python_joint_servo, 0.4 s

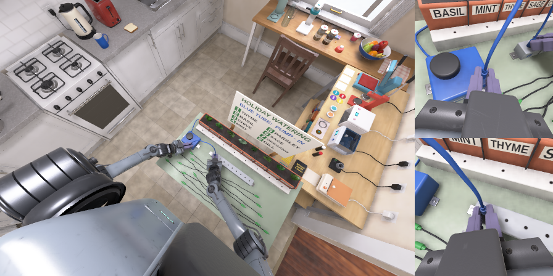R joints 12 1 -80 53 26 -20 37, 383 100 935, 64 37 -67, 50 -87 0, 11. L joints -23 25 -9 72 -20 16 5, 339 283 951, 73 -43 -53, -51 -86 0, 11. Torso joints 786. Base. Camera 202 32 1891, 25 19 -95, 60 -80 0
right.servo_j([0.214, 0.025, -1.394, 0.919, 0.447, -0.348, 0.643])
right.gripper.move(0.011)
left.servo_j([-0.395, 0.439, -0.163, 1.260, -0.354, 0.286, 0.087])
left.gripper.move(0.011)
torso.move(0.786)
base.move(0.000, 0.000, 0.000)

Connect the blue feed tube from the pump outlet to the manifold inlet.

right.servo_j([0.211, 0.020, -1.388, 0.906, 0.432, -0.359, 0.645])
right.gripper.move(0.000)
left.servo_j([-0.398, 0.438, -0.163, 1.261, -0.351, 0.266, 0.088])
left.gripper.move(0.000)
torso.move(0.784)
